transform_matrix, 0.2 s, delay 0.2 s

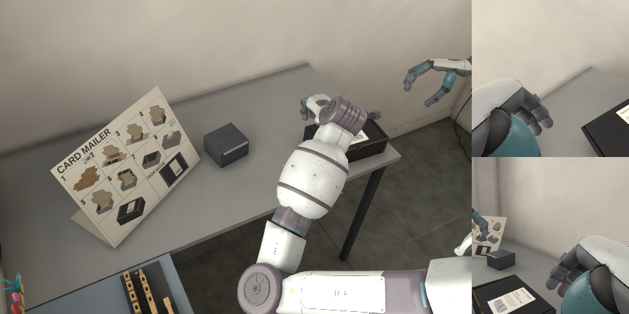R 691 -304 205, -1 63 -77, 83 43 35, 62, tips 21 17 153, 30 99 155, 6 99 155. L 705 104 222, 18 -11 -98, -97 16 -20, 80, tips 21 -8 153, 30 -108 155, 5 -108 155. Base. Camera 42 733 1081, 59 -31 -75, -47 -88 0
right matrix: -0.556 0.831 -0.007 0.691 0.641 0.435 0.632 -0.304 0.529 0.347 -0.775 0.205; gripper: 0.062; thumb: 0.021 0.017 0.153; index: 0.030 0.099 0.155; middle: 0.006 0.099 0.155
left matrix: -0.183 -0.966 0.184 0.705 -0.980 0.165 -0.110 0.104 0.076 -0.200 -0.977 0.222; gripper: 0.080; thumb: 0.021 -0.008 0.153; index: 0.030 -0.108 0.155; middle: 0.005 -0.108 0.155
base: 0.000 0.000 0.000

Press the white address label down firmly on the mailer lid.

right matrix: -0.556 0.831 -0.008 0.690 0.641 0.435 0.633 -0.305 0.529 0.347 -0.774 0.204
left matrix: -0.183 -0.966 0.183 0.704 -0.980 0.165 -0.110 0.103 0.076 -0.200 -0.977 0.222; gripper: 0.081
